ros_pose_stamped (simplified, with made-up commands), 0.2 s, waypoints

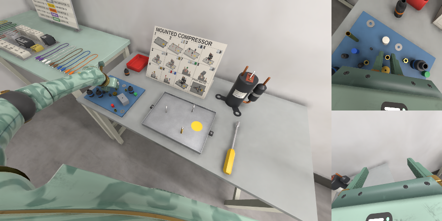R 420 -570 291, 88 -40 -28, -43 -90 -6, 110. L 616 450 42, 53 5 -84, 9 -100 0, 20. Base. Head 14 55. Camera 135 17 604, 55 14 -82, 24 -97 0
right_pose: {position: {x: 0.4196, y: -0.5705, z: 0.2915}, orientation: {x: 0.776, y: -0.192, z: 0.591, w: 0.108}}
right_gripper: {position: 0.1100}
left_pose: {position: {x: 0.6157, y: 0.4505, z: 0.0416}, orientation: {x: -0.959, y: -0.041, z: -0.279, w: 0.013}}
left_gripper: {position: 0.0202}
base: {forward: 0.0000, left: 0.0000, turn_left: 0.000}
head: {pan: 0.240, tilt: 0.963}

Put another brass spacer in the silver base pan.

right_pose: {position: {x: 0.4201, y: -0.5703, z: 0.2919}, orientation: {x: 0.775, y: -0.190, z: 0.592, w: 0.109}}
left_pose: {position: {x: 0.6151, y: 0.4500, z: 0.0423}, orientation: {x: -0.960, y: -0.042, z: -0.275, w: 0.009}}
left_gripper: {position: 0.0044}
base: {forward: -0.0003, left: -0.0003, turn_left: 0.001}
